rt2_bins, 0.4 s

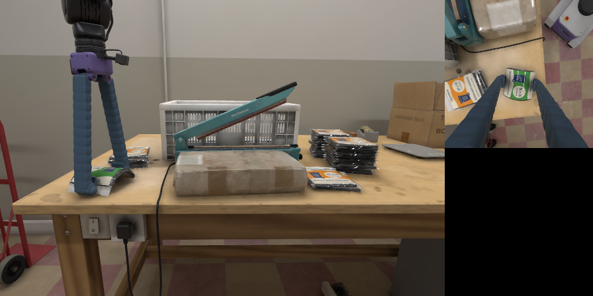R 956 -123 772, -1 0 -100, -53 85 0, 111. Camera 323 93 997, 67 -71 -23, -72 -69 1

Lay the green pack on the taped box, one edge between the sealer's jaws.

0 128 128 129 129 128 128 116
